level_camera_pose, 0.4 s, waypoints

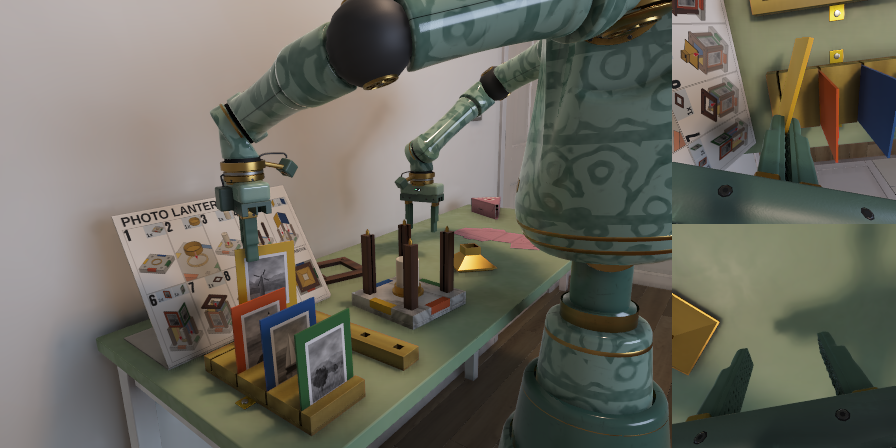R 226 308 1239, -1 100 -1, -81 0 59, 62. L -150 210 717, -1 100 0, 46 0 -89, 2. Base. Camera 394, -1 23 97, 100 5 0
R556577560499600499419500559062 L462553429499600500546500411002 B500500500

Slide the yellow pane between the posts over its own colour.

L480542442500600501504501400000
